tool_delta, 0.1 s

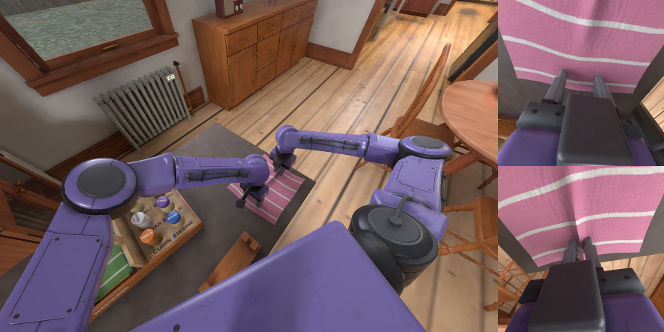R 135 622 411, 0 100 1, -76 0 65, 18. L 18 616 273, 0 100 0, 76 0 -65, 52. Base. Head -25 55. Camera 635, 0 82 57, 100 0 0

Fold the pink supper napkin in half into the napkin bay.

R500500501500500500497 L500500500 B500500500 E500500
